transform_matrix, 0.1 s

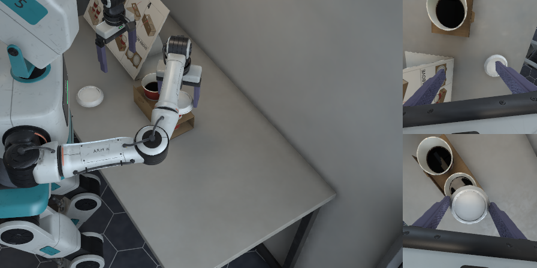R 476 86 163, 5 13 -99, 95 -33 0, 95. L 297 302 158, 0 0 -100, -76 -65 0, 121. Base. Camera 298 -1041 1428, 14 61 -78, 99 -16 5
right matrix: 0.323 0.945 0.046 0.476 0.936 -0.326 0.135 0.086 0.142 -0.001 -0.990 0.163; gripper: 0.095
left matrix: 0.654 -0.757 -0.002 0.297 -0.757 -0.654 0.001 0.302 -0.002 0.001 -1.000 0.158; gripper: 0.121
base: 0.000 0.000 0.000

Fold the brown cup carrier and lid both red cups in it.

right matrix: 0.323 0.945 0.046 0.469 0.935 -0.327 0.135 0.103 0.142 -0.001 -0.990 0.158; gripper: 0.080
